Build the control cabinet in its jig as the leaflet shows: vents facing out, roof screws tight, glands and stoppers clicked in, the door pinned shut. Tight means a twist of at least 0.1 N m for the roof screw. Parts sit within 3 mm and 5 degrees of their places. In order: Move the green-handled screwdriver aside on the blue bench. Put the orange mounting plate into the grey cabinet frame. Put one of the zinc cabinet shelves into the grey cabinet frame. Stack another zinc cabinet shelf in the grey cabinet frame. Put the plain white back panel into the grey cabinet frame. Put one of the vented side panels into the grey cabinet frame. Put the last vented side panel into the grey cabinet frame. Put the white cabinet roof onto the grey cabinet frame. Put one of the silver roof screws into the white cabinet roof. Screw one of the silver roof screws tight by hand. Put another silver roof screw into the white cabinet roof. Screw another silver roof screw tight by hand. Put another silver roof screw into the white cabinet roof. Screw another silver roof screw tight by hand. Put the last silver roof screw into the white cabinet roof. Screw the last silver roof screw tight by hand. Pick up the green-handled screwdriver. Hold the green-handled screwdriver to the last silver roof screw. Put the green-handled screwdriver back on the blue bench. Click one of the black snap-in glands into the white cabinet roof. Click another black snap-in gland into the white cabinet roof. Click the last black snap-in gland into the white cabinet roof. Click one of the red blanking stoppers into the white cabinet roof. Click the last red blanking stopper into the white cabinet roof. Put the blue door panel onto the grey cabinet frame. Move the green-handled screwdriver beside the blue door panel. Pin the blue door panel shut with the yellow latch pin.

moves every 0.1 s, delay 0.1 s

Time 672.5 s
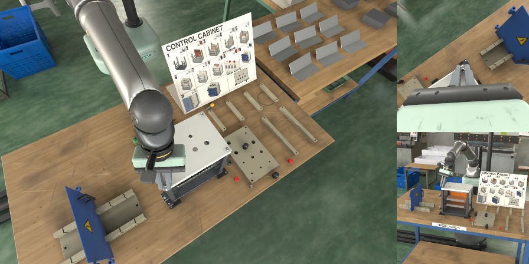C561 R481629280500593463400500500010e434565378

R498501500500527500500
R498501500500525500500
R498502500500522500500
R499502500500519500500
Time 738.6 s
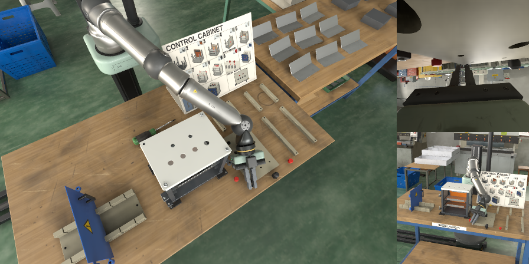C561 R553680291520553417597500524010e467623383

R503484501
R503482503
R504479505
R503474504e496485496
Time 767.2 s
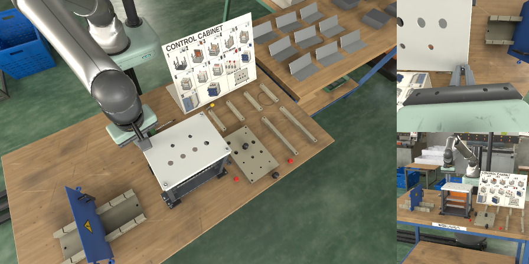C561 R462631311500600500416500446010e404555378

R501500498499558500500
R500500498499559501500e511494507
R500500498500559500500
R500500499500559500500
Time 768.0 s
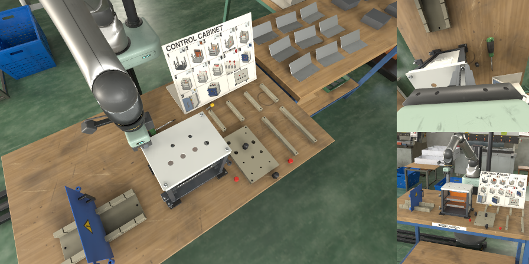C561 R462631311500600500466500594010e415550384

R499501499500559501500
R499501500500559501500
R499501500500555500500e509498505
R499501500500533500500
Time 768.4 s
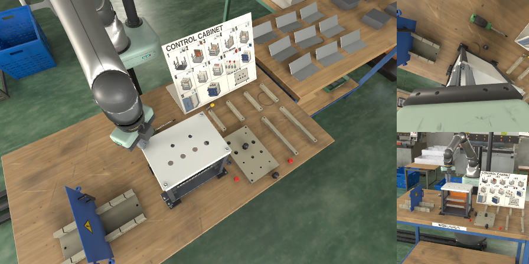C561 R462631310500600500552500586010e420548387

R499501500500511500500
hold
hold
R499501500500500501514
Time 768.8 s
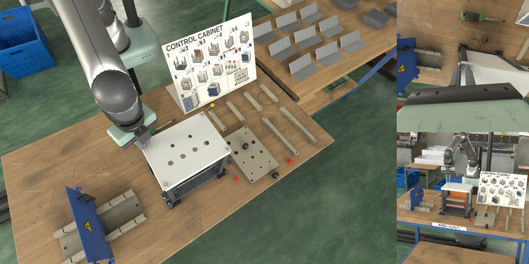C561 R462631310500600500568500574010e422548388

R499501500500500501507
R500501500500499500500
R500501500
R500501500500495500505
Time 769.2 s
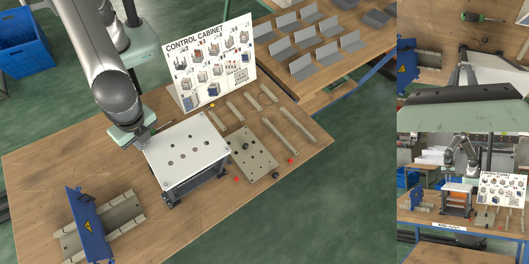C561 R462631310500600500568500574017e422548388

R500501500500476500500
R500501500500455500500
R499501500500446500500
R500501500500444500500e487503493
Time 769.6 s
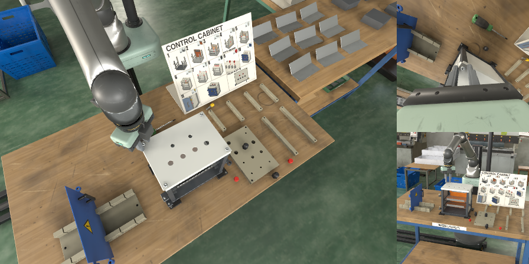C561 R462631310500600500528500596022e420549387

R500501500500444500500
R500501500500444501500
R499501500500444501500
R499501500500445500500e487505492
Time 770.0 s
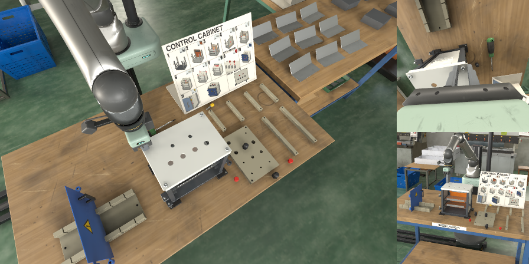C561 R463631310500600500445500584022e415550384

R499501500500445500500
R500501500501444500500
R501501500500444500500e489507491
R500501500500445500500
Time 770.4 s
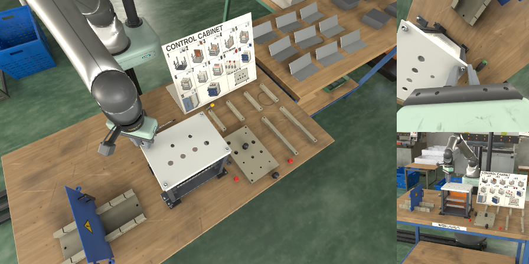C561 R462631310500600500401500514022e410552381

R500501501500444500500
R501501500500444500500e489508492
R500501500500445501500
R499501500500445501500
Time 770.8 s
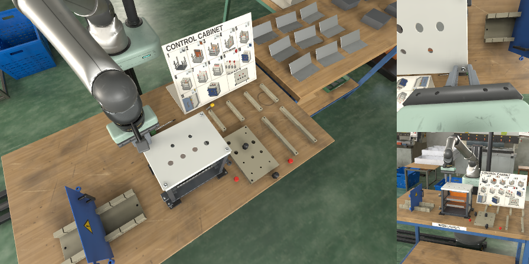C561 R462631310500600500431500427022e404556377

R499501500500444500500e489511491
R499501500501444500500
R499501500500444500500
R500501500500444500500
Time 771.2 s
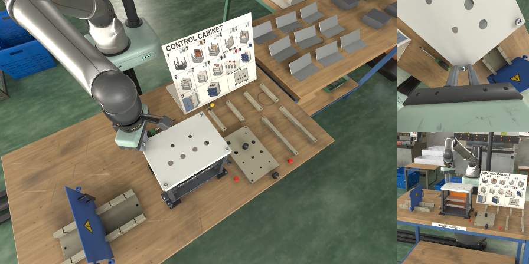C561 R462631310500600500499500400022e400559375

R501501500500444500500e492512491
R500501499500449500500
R501501500500468500500
R501501500500489500478
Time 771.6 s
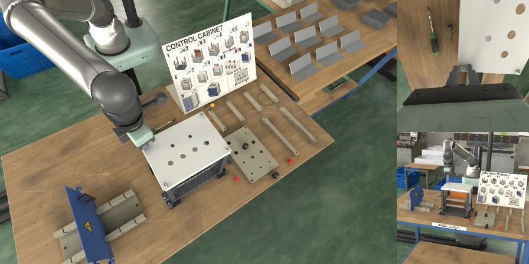C561 R462631310500600500570500428022e396564372

hold
hold
hold
R500501500500505500500
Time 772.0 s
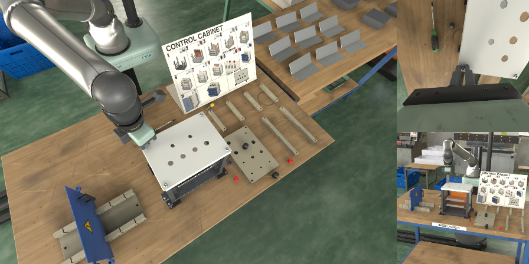C561 R462631310500600500573500432010e396564371

R500501500500524500500
R500501500500545500500e506492505
R501501500500555500500
R501501500500556500500
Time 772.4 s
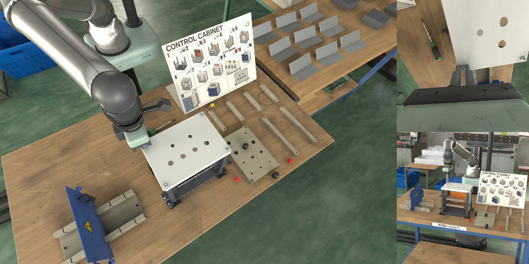C561 R462631310500600500524500403010e399561374

R501501500500556500500e508491506
R501501500500556500500
R501501500500556500500
R501501500500555500500
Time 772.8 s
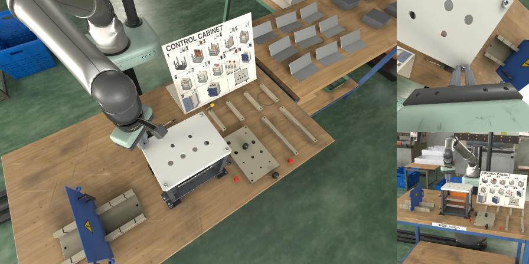C561 R462631310500600500452500412010e401558376

R500501500500555500500e509494506
R500501499500556500500
R500501499500556500500
R500501499500556500500
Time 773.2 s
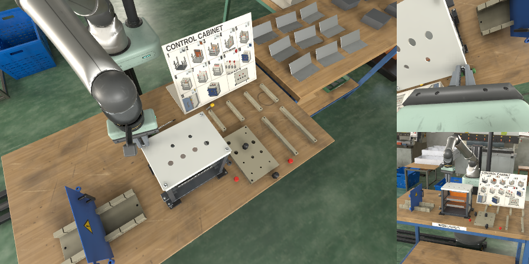C561 R462631310500600500401500489010e407553380

R500501499500555500500e510494506
R500501499500555501500
R500501500500556501500
R500501500500556500500e510496506
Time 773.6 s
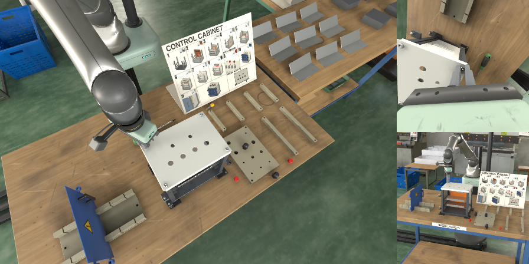C561 R462631310500600500419500559010e411551382

R500502500500556500500
R500502500500556500500
R500502500500556501500
R500502500500556501500e510498505
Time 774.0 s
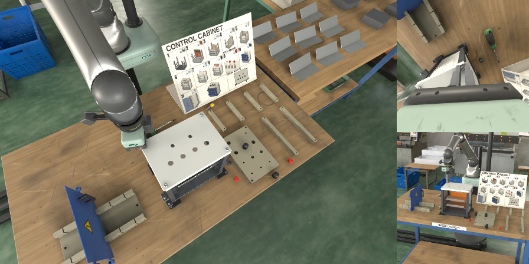C561 R462631310500600500502500600010e418549386

R499502500500556500500
R500502500500552500500
R500502500500533501500
hold
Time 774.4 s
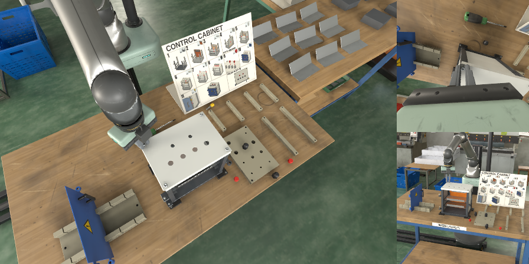C561 R462631310500600500566500575010e422548388

R500502500500502500500
hold
R500502500500500500514
R500502500500499500513
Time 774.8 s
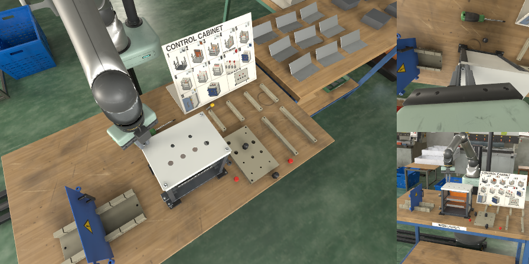C561 R462631310500600500568500573010e422548388

hold
hold
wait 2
R500493500
R499484503501498499505
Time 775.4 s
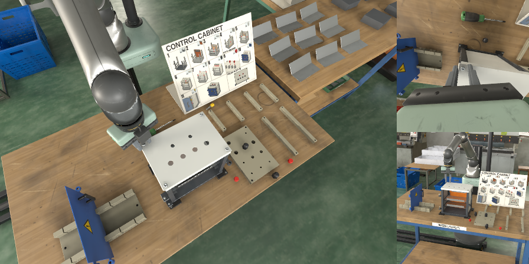C561 R462631310500600500568500574023e422548388

R495477517503490495500
R491478530506483490500
R490483533506481489500
R491493530505481489503
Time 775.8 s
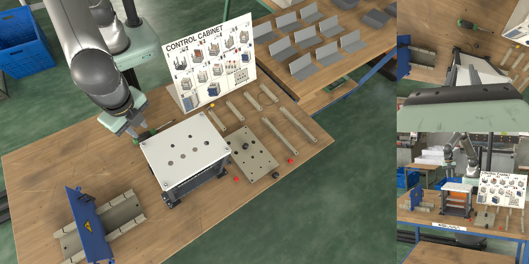C561 R460622319509599506554490584028e416542393

R494513524503481486500e473492506
R496532518501480482503
R497543517499478480500
R497548519499477478504
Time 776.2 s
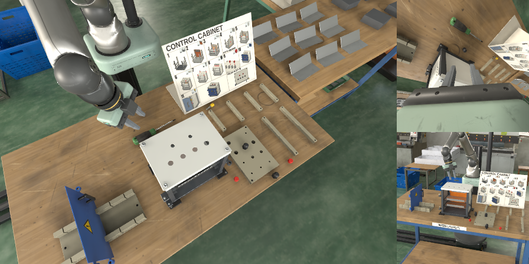C561 R457630329529595514522479595034e405538396

R496549521499476477500
R495549520498476477504e458531469
R496548521498476477500
R495547521499476477503
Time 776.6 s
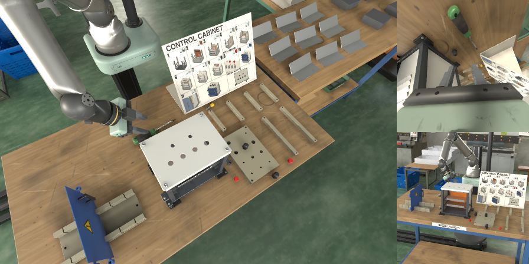C561 R456654340554579529474483595042e385552382

R495545520499477478500
R495540519498479480500
R495531514499484485500
R497520509500490491500e486531488
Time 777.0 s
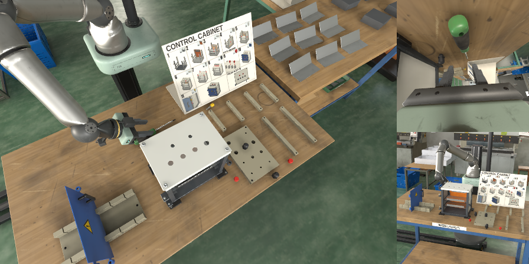C561 R454670347563564544445496584045e374569372

R499510505499495496500e492516495
R499503502499499499504e498504499
R500500500500500500500e501500500
hold
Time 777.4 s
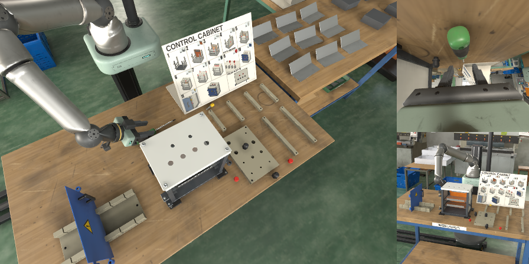C561 R453674349564560548440500580049e370578369

R500500500500500500497
hold
hold
hold
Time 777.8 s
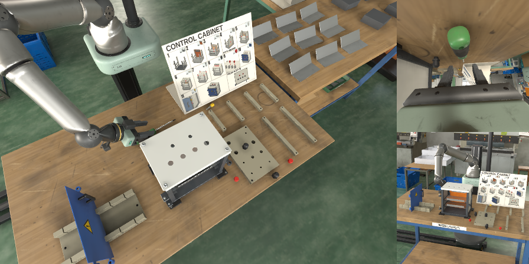C561 R453674349564560548440500580046e370578369

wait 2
R502507502500500501500
R504515503499501502500
R504518503
R503518502499501501500
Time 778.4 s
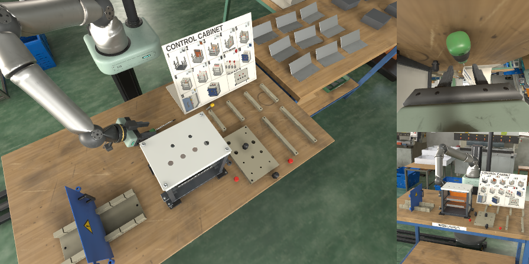C561 R455678350563562547440500580046e371579369

R502515501
R501511501
R499506500
hold
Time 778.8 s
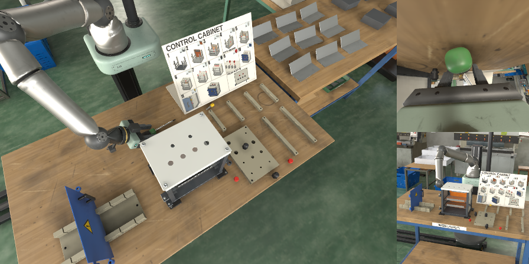C561 R455684350563562546441500581046e372583366

R500500500
R500500500500500501460
R500500500500500501460
R500500500500500500472
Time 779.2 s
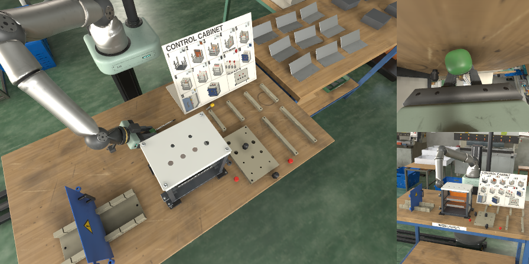C561 R455684350563563546441499581028e372583366

hold
hold
hold
R500491500
R500482500499499500500
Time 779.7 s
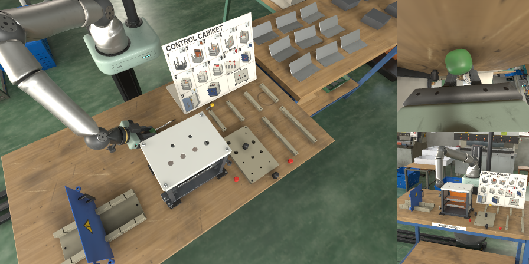C561 R455684350563563546441500581027e372582367

R501473497494497500500
R501467494489494499500
R502461490482491499500e501464519
R502457487476488499500e501460524
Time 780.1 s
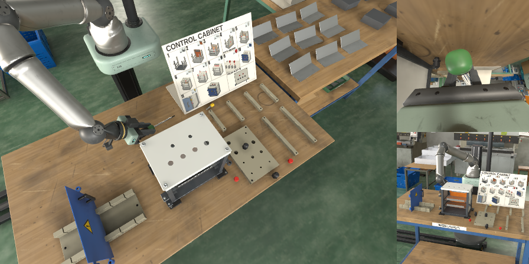C561 R455673349561567543437507577027e373573371

R502455486473487500500e503459528
R503455485473487500500
R503455484474486500500
R503455484474485501500
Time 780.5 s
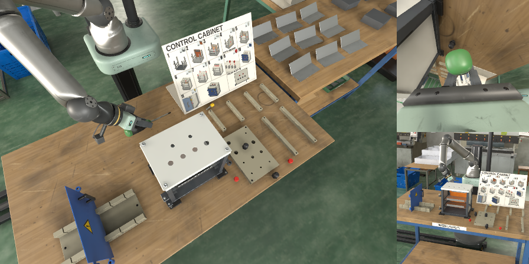C561 R456654342554580525424534556027e374555383

R503454485474485503500
R503454485474485504500
R503454484474485505500
R502454484475485505500e508478529
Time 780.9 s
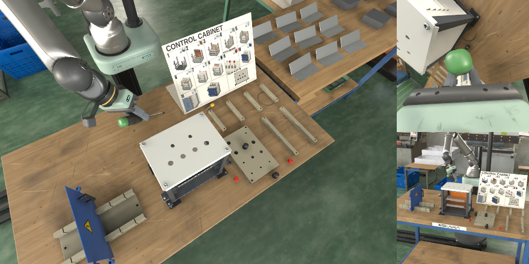C561 R457633336547588502413545520027e379541397

R503453485476484507500e508481528
R502454483476484508500e510483527
R504458480476485508500e511487522
R505464476476485509500e511491514
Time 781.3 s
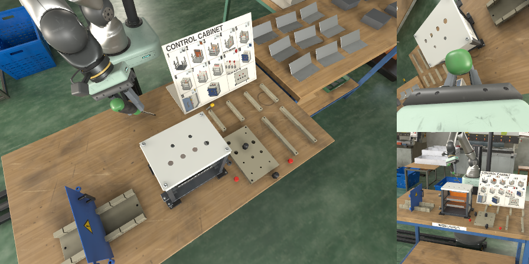C561 R458613328539590479408536482027e383532409

R507474470477485510500e511497503
R509483467478487511500e511501494
R508491471483490509500e510503491
R506496480489494506500
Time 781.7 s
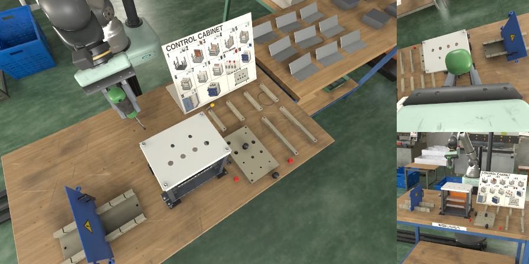C561 R461600316533584457412510453027e388530411

R503499490495497502500
R501500497
R499500499500500500500
hold
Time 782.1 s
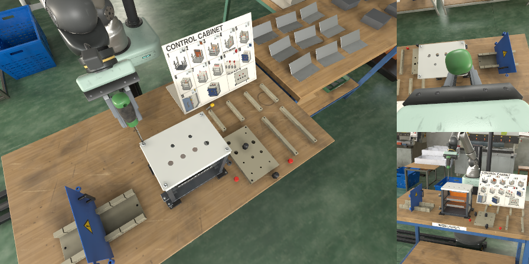C561 R463599310531581450415500447027e390531409

hold
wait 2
R500505500
R499510500
R499511500
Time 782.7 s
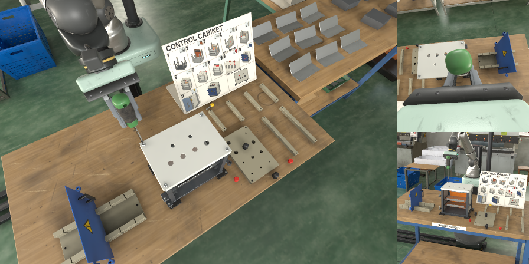C561 R463600310531581450415500447027e390531408

R500508500500501499500
R499505500501506500500
R500505499501511500500
R500505500501514501500
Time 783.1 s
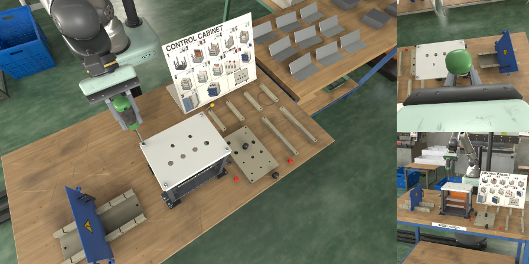C561 R462602310530581449413501450027e391531409

R500505500501515500500
R500505499501516500500
R499504499501517500500
R499504500501517500500
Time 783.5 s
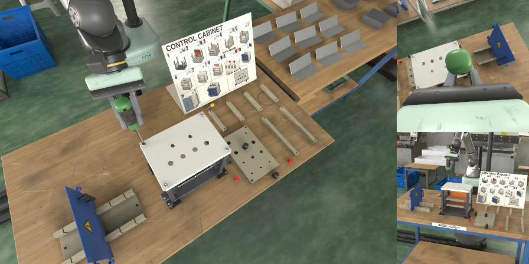C561 R462603310518581444404501471027e400529412

R499504500501517500500
R499504499501518500500
R499504499501518500500
R499504499501518500500
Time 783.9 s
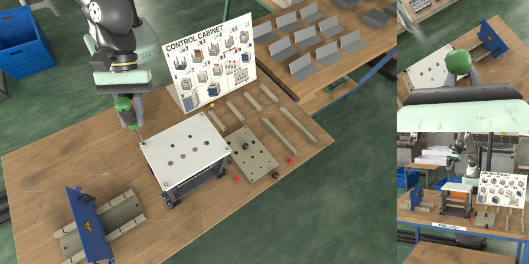C561 R462603310503581441400501496027e406529412

R499504500501517500500
R499504500501516500500
R499504500501515499500e508506490
R499504500501510499500
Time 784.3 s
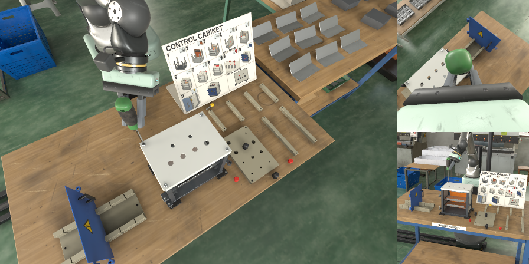C561 R462603310489581442402500519027e411531410

hold
hold
hold
R499504499501497500500
